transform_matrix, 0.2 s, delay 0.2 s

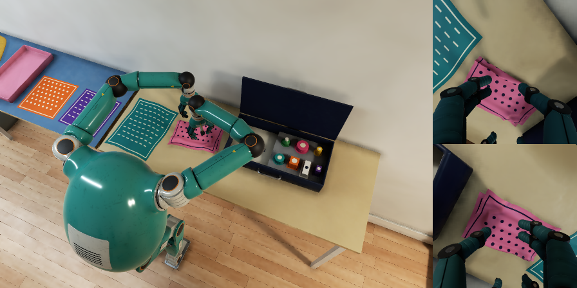R 444 -162 96, 0 1 -100, -63 77 1, 45, tips 0 -32 145, 12 30 146, -12 30 147. L 544 -69 95, -1 1 -100, 62 -78 -2, 44, tips 0 31 145, 12 -30 146, -12 -30 146. Base. Camera -221 -570 1329, 45 22 -87, 38 -93 -4
right matrix: -0.774 -0.633 -0.002 0.444 -0.633 0.774 0.012 -0.162 -0.006 0.011 -1.000 0.096; gripper: 0.045; thumb: 0.000 -0.032 0.145; index: 0.012 0.030 0.146; middle: -0.012 0.030 0.147
left matrix: 0.782 0.623 -0.012 0.544 0.623 -0.782 0.010 -0.069 -0.003 -0.016 -1.000 0.095; gripper: 0.044; thumb: 0.000 0.031 0.145; index: 0.012 -0.030 0.146; middle: -0.012 -0.030 0.146
base: 0.000 0.000 0.000

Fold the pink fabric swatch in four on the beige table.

right matrix: -0.923 -0.386 -0.002 0.429 -0.386 0.922 0.016 -0.143 -0.004 0.015 -1.000 0.100; middle: -0.012 0.030 0.146
left matrix: 0.925 0.380 -0.003 0.538 0.380 -0.925 0.011 -0.092 0.001 -0.011 -1.000 0.099; gripper: 0.045; thumb: 0.000 0.032 0.145; index: 0.012 -0.030 0.147
